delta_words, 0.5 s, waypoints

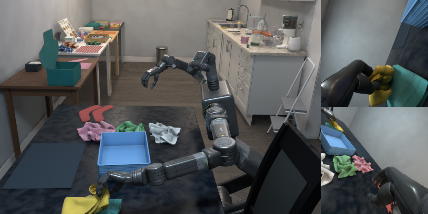R -58 648 1990, -25 95 -18, -78 -31 -54, 31, tips 15 24 124, 21 70 125, 4 70 125, -13 71 122, -28 72 109. L -207 765 1009, -65 67 -35, 75 53 -39, 3, tips 25 -38 125, 21 -60 127, 4 -53 126, -13 -47 121, -28 -49 110. Base. Camera 1632, 1 37 93, 100 -2 0

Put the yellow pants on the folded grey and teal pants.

R right 0 tipaway 0 open 1t500501500i500500500m500500500r500500500l500499500 L right 27 down 43 near 6 tipaway 13 ccw 4 tipleft 5 close 3t493479492i499518494m501506497r500500500l500500500 B500500500
